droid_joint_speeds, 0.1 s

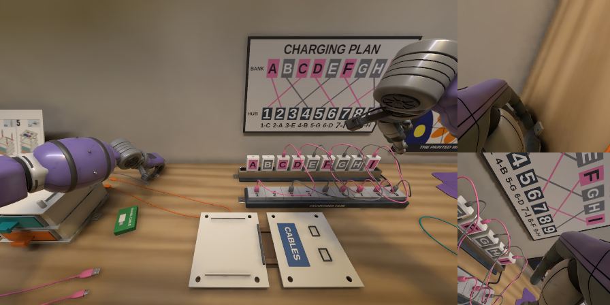R joints 142 63 -95 113 47 -104 43, 532 -388 251, -8 -60 -79, 96 -26 11, 14, tips 15 26 124, 15 67 125, 6 43 74, -10 40 66. L joints 119 42 -108 66 67 -33 8, 714 305 -3, 18 34 -93, -89 45 -1, 4, tips 17 -34 106, 18 -61 107, 7 -44 65, -10 -41 57. Torso joints 339. Base. Head 0 33. Camera 200 0 440, 84 0 -54, 0 -100 0

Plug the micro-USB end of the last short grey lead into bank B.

[0.00, 0.01, 0.00, 0.01, 0.00, 0.00, 0.00, 0.85, 0.000, 0.000, 0.000, 0.000, 0.000, 0.000, 0.000, 0.000, 0.000, 0.000, 0.000, 0.000, 0.18, 0.11, 0.07, 0.19, 0.06, -0.21, -0.06, 1.00, 0.000, 0.000, 0.000, 0.000, 0.000, 0.000, 0.000, 0.000, 0.000, 0.000, 0.000, 0.000, 0.000, 0.000, 0.000, 0.00, 0.00, 0.00]
